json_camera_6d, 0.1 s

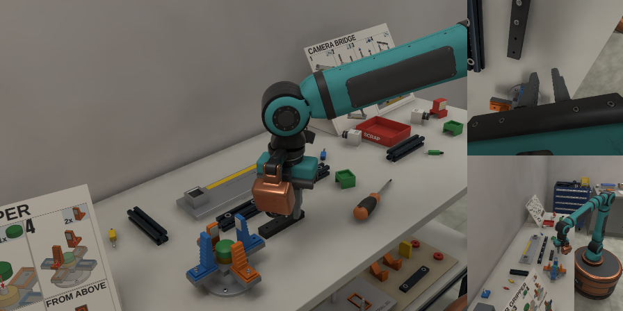R 113 113 873, 9 88 46, 92 11 -38, 23. Camera 620, -9 -88 -47
{"arm": {"position": [0.113, 0.113, 0.873], "rotation": [0.387, -0.460, 0.799, 0.917, 0.106, -0.383], "gripper": 0.023}}

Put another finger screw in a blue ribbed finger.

{"arm": {"position": [0.115, 0.109, 0.882], "rotation": [0.721, -0.377, 0.582, 0.688, 0.288, -0.666], "gripper": 0.023}}
